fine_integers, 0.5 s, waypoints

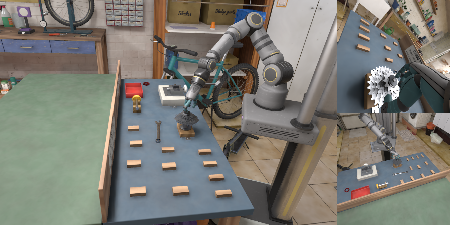R 411 227 900, 6 0 -100, 36 93 2, 30, tips 13 10 91, 13 69 91, 5 37 62. Base. Camera 278 1112 1377, 22 -85 -48, -96 -28 6
41076,22719,90016,5690,30318,167,3009,1275,1017,9064,1304,6870,9149,502,3702,6238,0,0,0

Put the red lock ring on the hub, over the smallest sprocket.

41069,22743,93362,5697,30314,177,2999,1249,932,9083,1268,6898,9151,489,3711,6200,6,12,0
